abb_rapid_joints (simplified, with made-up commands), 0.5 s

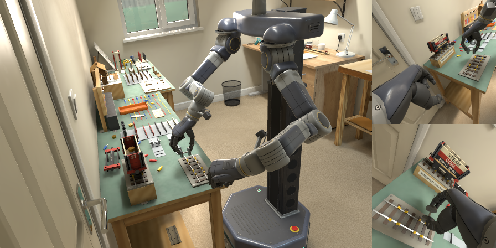R joints -12 54 -69 77 13 -91 77, 471 130 100, -1 0 -100, 100 -2 -1, 37, tips 15 20 124, 24 72 125, 6 73 125, -10 42 56, -22 42 51. L joints 81 54 -56 62 96 -89 -58, 451 448 142, 3 -40 -92, -83 51 -25, 18, tips 15 -24 124, 15 -69 125, 6 -43 74, -10 -40 66, -22 -39 60. Torso joints 613. Base. Camera 732 1147 719, -24 -87 -43, -94 32 -11
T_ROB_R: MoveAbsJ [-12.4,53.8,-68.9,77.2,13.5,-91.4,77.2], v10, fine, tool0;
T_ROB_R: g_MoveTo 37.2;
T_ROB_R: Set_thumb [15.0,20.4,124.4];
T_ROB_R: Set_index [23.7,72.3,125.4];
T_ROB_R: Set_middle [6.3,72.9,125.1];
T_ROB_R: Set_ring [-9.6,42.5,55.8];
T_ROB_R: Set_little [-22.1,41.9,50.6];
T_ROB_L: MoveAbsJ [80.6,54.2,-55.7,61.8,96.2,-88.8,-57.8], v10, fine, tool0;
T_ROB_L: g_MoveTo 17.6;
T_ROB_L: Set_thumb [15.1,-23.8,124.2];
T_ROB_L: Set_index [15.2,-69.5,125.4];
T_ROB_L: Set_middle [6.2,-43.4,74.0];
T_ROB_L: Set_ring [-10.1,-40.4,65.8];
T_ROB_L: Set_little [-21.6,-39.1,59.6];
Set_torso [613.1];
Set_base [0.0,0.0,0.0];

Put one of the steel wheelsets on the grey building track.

T_ROB_R: MoveAbsJ [-26.7,56.2,-67.1,65.1,13.2,-89.1,84.0], v200, fine, tool0;
T_ROB_R: g_MoveTo 22.2;
T_ROB_R: Set_thumb [16.0,35.3,121.4];
T_ROB_R: Set_index [22.9,63.8,124.3];
T_ROB_R: Set_middle [6.0,65.5,123.2];
T_ROB_R: Set_ring [-9.7,43.0,55.7];
T_ROB_R: Set_little [-21.5,41.2,50.9];
T_ROB_L: MoveAbsJ [80.5,54.1,-55.8,61.8,96.2,-88.8,-57.7], v10, fine, tool0;
T_ROB_L: g_MoveTo 17.5;
T_ROB_L: Set_thumb [15.3,-23.9,124.2];
T_ROB_L: Set_index [15.1,-69.7,124.8];
T_ROB_L: Set_middle [6.2,-43.4,74.1];
T_ROB_L: Set_ring [-10.1,-40.5,65.8];
T_ROB_L: Set_little [-21.3,-39.1,59.7];
Set_base [-0.1,-0.1,0.0];
